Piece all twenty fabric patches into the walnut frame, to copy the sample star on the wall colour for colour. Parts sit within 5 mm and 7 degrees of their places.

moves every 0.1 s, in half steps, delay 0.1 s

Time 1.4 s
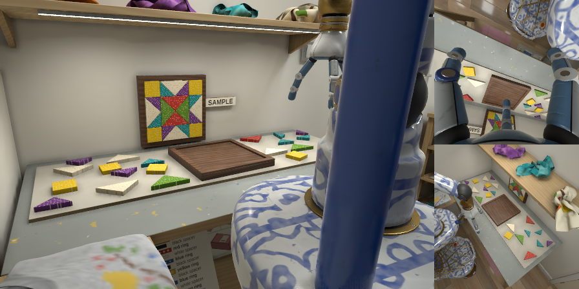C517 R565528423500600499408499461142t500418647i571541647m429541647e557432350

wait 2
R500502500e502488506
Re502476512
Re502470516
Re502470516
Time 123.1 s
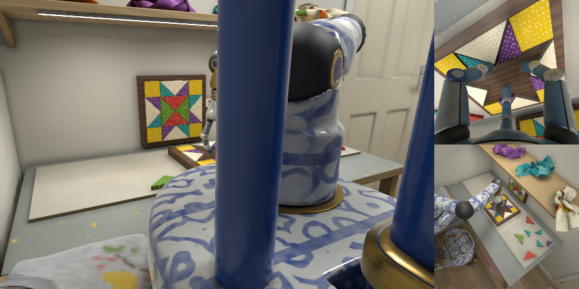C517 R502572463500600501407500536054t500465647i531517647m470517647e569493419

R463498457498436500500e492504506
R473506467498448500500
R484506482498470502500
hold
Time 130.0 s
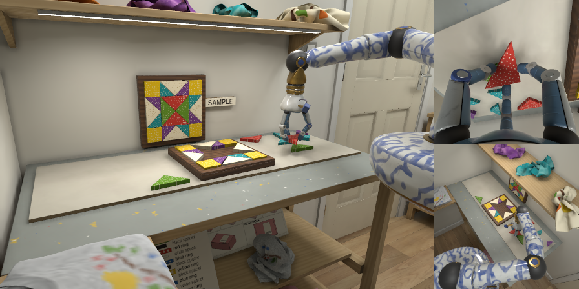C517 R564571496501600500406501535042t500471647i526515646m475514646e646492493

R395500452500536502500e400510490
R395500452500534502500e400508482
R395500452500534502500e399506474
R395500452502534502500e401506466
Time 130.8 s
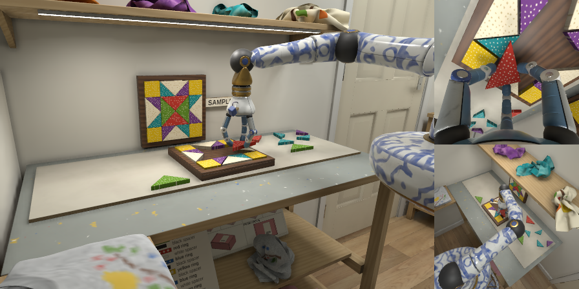C517 R517571474501600499437502578042t500471647i526514647m475514646e600496481

R441504475502518502500e449512459
R464506485502512502500
R484506496
hold
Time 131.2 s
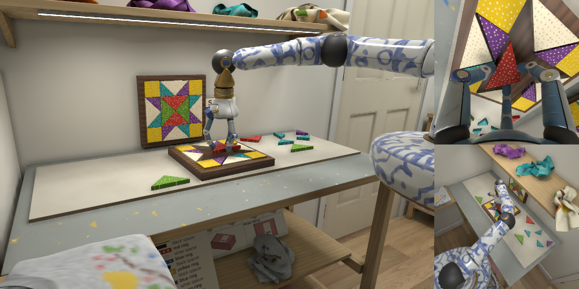C517 R506572469501600499448502585042t500471647i526514647m475514646e587499472

hold
R500500500
hold
Ri494496498m503497499
hold
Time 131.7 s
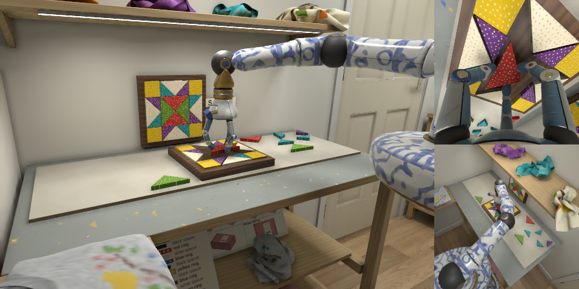C517 R506572469500600499448501585042t500471647i526514647m475514646e586499471

R502502500500504502500
R504508498500508502500
R504510498500506500500
R502510498
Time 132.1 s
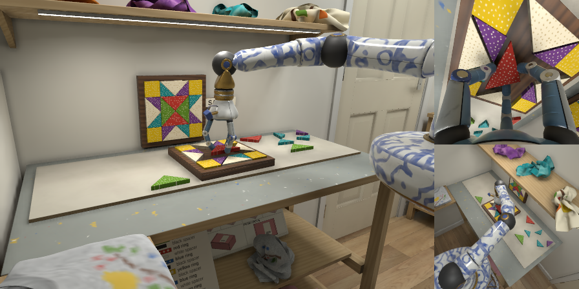C517 R506573469499600499450500587042t500471647i526514647m475514646e587499472

R504508496
R508504490
R508500490
R504500494
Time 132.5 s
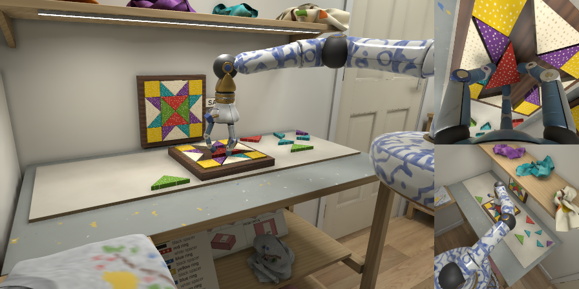C517 R507575468500600499451500587042t500471647i526514647m475514646e588499473

hold
hold
Rt500503499i497497499m502499500
Rt500499500i500499500m501500500
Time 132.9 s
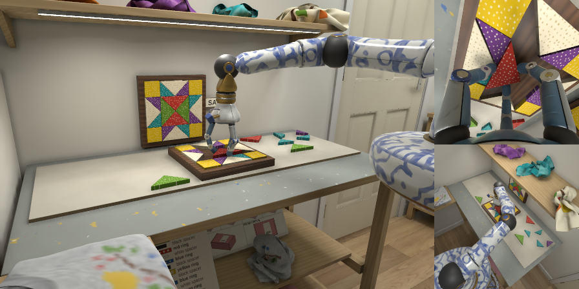C517 R507575467500600499451501587042t500471647i526515647m475514647e588499473

Ri501500500m499500500
Rt500498500i502501500m498500500
Rt500498500i502501500m498501500
Rt500497500i503501500m497501500
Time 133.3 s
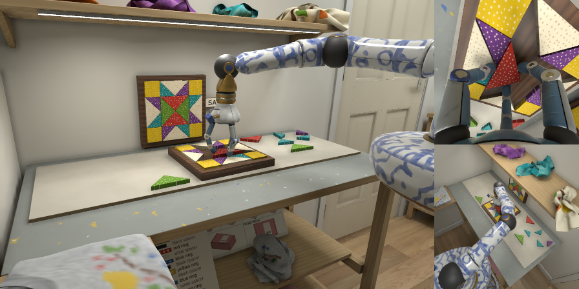C517 R507575467500600499451501587046t500469647i527516647m473515647e588499473

Rt500497500i502501500
hold
hold
hold
R506494508500494500500
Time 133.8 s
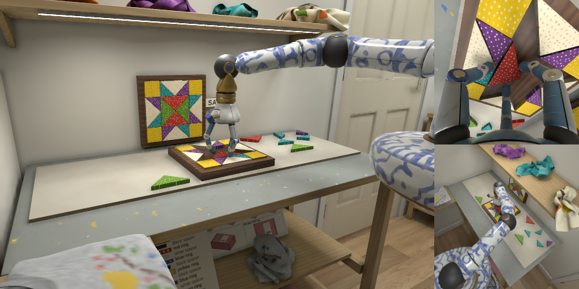C517 R507575467500600499451501587051t500466647i529517647m471516647e588499473

R517484524500482500500
R533482543500466500500e531494527
R547490561500450500500m500501500e547502537
R556498575500438500500e553500539
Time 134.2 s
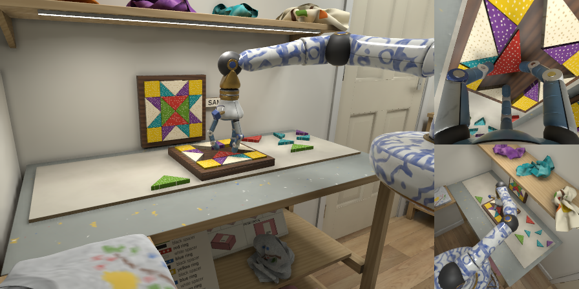C517 R511573472500600499439500579052t500466647i530517647m471516647e592498476

R564500587500428500500e561500539
R568500594500422500500e563504537
R568500594502422498500i500500499e559506531
R568500594502422498500e557510527
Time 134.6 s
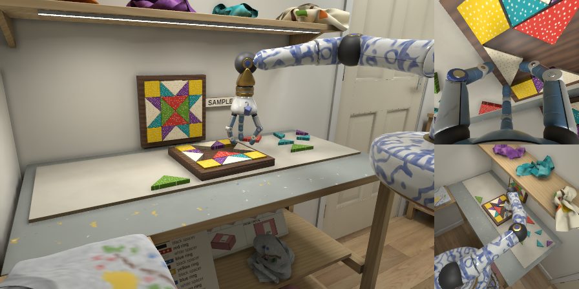C517 R525572490499600499408499538052t500466647i530517647m471517647e606498485

R568500594500422498500e556506521
R570500594500422498500e552504517
R570500594502422500500e550510517
R568500594502422500500e544510513
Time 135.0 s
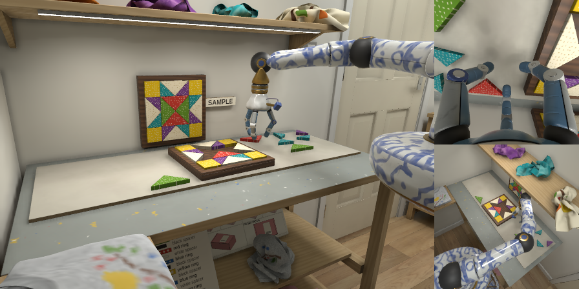C517 R540572511500600499402499480052t500466647i529517646m471517647e618500490

R568500594500422498500e530512509
R568500592500422498500e522510506
R568500592502422500500e522508504
R562500583502430500500e510508502
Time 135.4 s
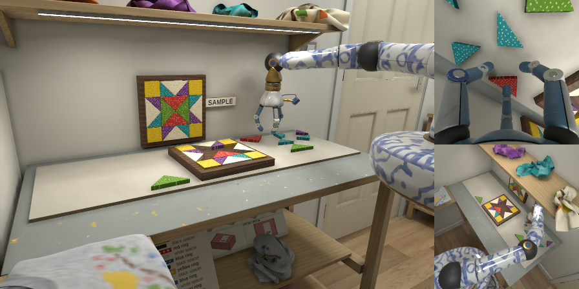C517 R555572532499600499430499429052t500466647i529517646m471517647e625503492

R554500573502440498500e498510500
R539504553502454498500
R521508530502472500500
R510506516502488500500
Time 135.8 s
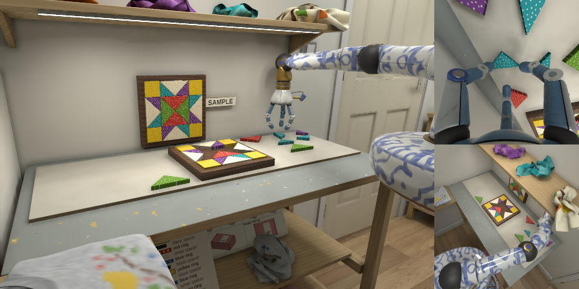C517 R566573547500600499468498405052t500466647i529517646m471517647e626505492

R502504506502496500500
hold
hold
hold
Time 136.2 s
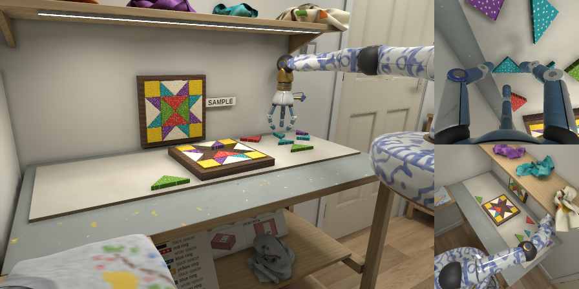C517 R567574549499600499474499403052t500466647i529517646m471517647e626506492

R500520498500498500500t500506500i496498500m505497500
R498538498500496500500
R498536498i496498500
R500526498t500503499m503498499
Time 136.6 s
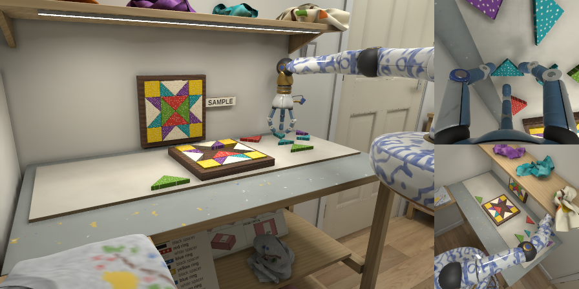C517 R567578549499600499475499403045t500470647i527515646m474515647e625508492

R500514500t500505499i495497499m506496498
Rt500501500i498499500m500499500
R500500500t500499500m499501500
hold
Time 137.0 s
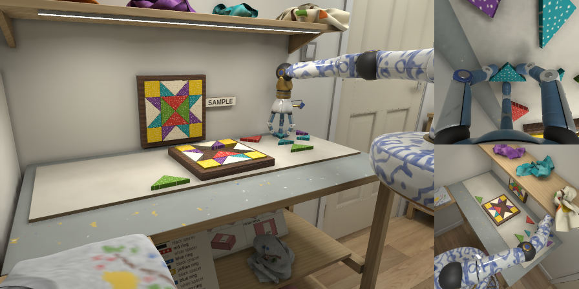C517 R567582549499600499475499403035t500475646i523513646m479512646e625509492

hold
hold
Rt500505500i496498500m504497500
Rt500511500i491495500m509494500
Rt500506500i495497500m505497500
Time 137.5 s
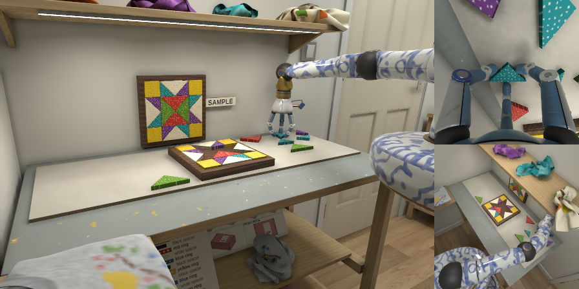C517 R567582549499600499475499403037t500473646i523513646m477514646e625509492

Rt500502499i496498498m504498498
hold
Rm503498498
R500490500
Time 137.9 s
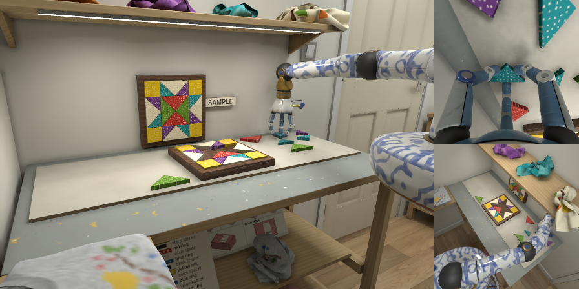C517 R567582549499600499475499403029t500478646i519511646m480511646e625509492

R500474500
R494460492
R481452476500504498500e506476498
R465458457500508498500e502478498
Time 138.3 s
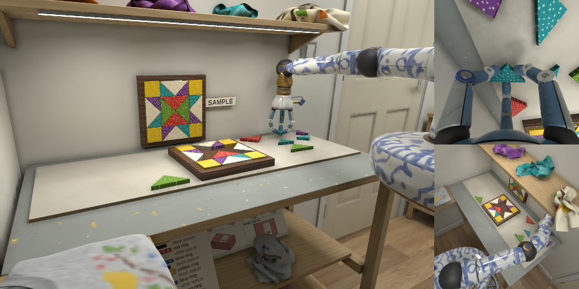C517 R567577548499600500475499403029t500477646i519511646m480511646e626506492

R451476441500510500500e500482498
R440488427500512500500e488488498
R430494414498514500500e478492494
R424500408498514500500e466496491
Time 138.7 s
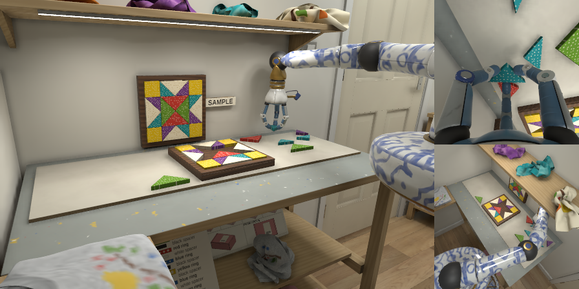C517 R557571536500600501468501405029t500477646i519511646m480511646e625502492

R424500408498514502500e464496489
R426500408498516502500e460498487
R426500408500516500500e450500483
R424500408500514500500e440500479
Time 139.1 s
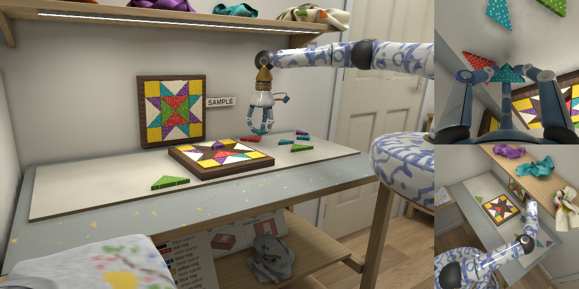C517 R540571516500600500457500409029t500477646i519511646m480511646e617501490

R424500408498514500500e441498473
R426498410498514502500e439500471
R426498408500514502500e437504467
R426500408500516500500
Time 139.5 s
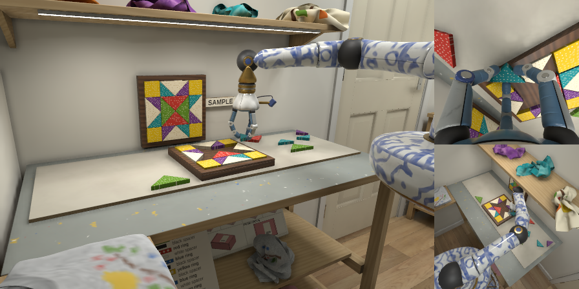C517 R524571496500600500448500415029t500477646i519511646m480511646e604501484

R424500408500516500500i498498500m503499499
R426500410500514502500
R426498410500514502500e431510438
R430498414500514502500
